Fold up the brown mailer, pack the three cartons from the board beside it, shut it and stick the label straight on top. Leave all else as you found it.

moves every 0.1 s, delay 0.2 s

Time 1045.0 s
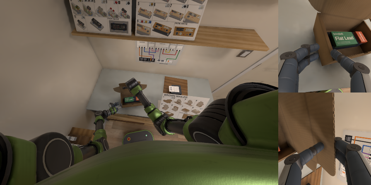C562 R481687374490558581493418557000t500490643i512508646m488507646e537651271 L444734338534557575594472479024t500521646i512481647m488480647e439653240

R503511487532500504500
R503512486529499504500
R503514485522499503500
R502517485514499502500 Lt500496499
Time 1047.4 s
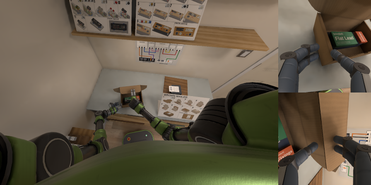C562 R482707360488538592495408538032t500478645i512526646m488527646e548653256 L444734338533557575594472479024t500521645i512481647m488480647e438653240

R500463504492500499500
R500464501495500499500i500500501
R502465488
R503467477
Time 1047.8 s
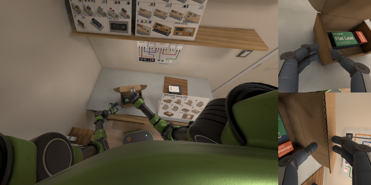C562 R482695360489551585493414551031t500475646i512524647m488524646e546653258 L444734338534557575594472479024t500521645i512481647m488480647e438653240

R503477477 Lt500497499
hold
hold
Lt500497500
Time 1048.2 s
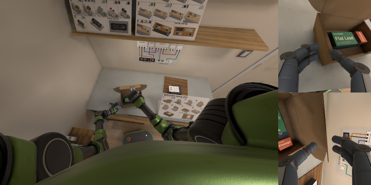C562 R483686355489553584493415552032t500475646i512524647m488524646e548653256 L444734338534557575594472479024t500521645i512481647m488480647e438653240

hold
hold
hold
hold
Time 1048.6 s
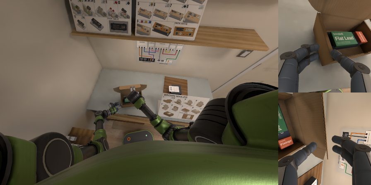C562 R483685353489553584493415552032t500475646i512524647m488524646e549653256 L444734338534557575594472479024t500521645i512481647m488480647e438653240

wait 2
L498492496499501502500t500501500i500495500m500496500
R503501501499500501500 L495479496500503504500t500502500
R522503505495499505500 L490467506504510510500t500503500
R544506510491498510500 L487461517508518516500t500503500
